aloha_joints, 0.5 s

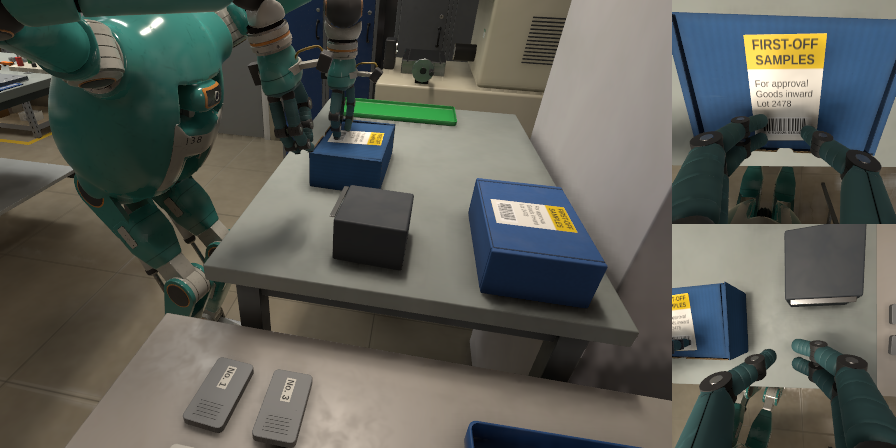R joints 138 88 -96 107 -69 74 -51, 531 -247 1001, 23 20 -95, 14 -98 -17, 16, tips 0 -17 146, 12 16 146, -12 16 147. L joints 143 38 -102 85 -60 77 -16, 510 -11 942, 0 2 -100, 10 -99 -2, 36, tips 0 27 145, 12 -26 147, -12 -26 147. Torso joints 378. Base. Camera 793 -833 1246, -27 80 -54, 94 34 3
[2.491, 0.671, -1.784, 1.479, -1.045, 1.346, -0.285, 0.28, 0.000, 0.027, 0.145, 0.012, -0.026, 0.147, -0.012, -0.026, 0.147, 2.403, 1.542, -1.667, 1.864, -1.212, 1.290, -0.896, 0.13, 0.000, -0.017, 0.146, 0.012, 0.016, 0.146, -0.012, 0.016, 0.147, 0.378, 0.000, 0.000, 0.000]

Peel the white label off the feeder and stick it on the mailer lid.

[2.593, 1.017, -1.789, 1.780, -1.100, 1.314, -0.303, 0.29, 0.000, 0.027, 0.146, 0.012, -0.026, 0.147, -0.012, -0.026, 0.147, 2.434, 1.540, -1.710, 1.864, -1.204, 1.275, -0.901, 0.13, 0.000, -0.017, 0.146, 0.012, 0.016, 0.147, -0.012, 0.016, 0.146, 0.379, 0.000, 0.000, 0.000]
